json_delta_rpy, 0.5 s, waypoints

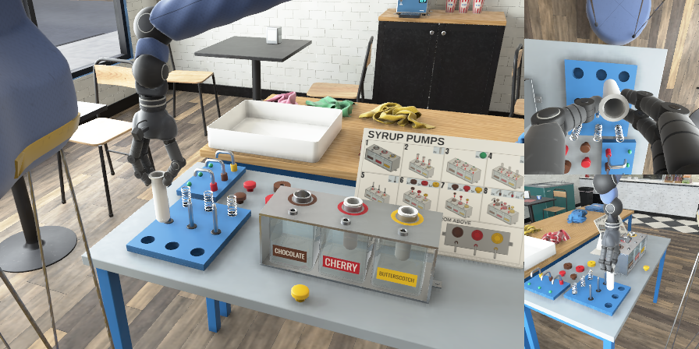R 478 -134 207, 0 5 -100, 14 99 4, 24, tips 0 -24 176, 15 22 177, -15 23 178. Base. Camera -484 -648 727, 87 23 -44, 24 -97 -2

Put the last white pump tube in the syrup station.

{"arm": {"position": {"x": 20.4, "y": -110.5, "z": 53.8}, "rotation": {"roll": 0.1, "pitch": -0.2, "yaw": 0.2}, "grip": 0.06, "thumb": {"thumb_x": 0.0, "thumb_y": 21.8, "thumb_z": -8.9}, "index": {"index_x": 0.0, "index_y": -17.9, "index_z": -6.0}, "middle": {"middle_x": 0.0, "middle_y": -18.9, "middle_z": -7.0}}, "base": {"forward": 0.1, "left": 0.2, "turn_left": 0.0}}
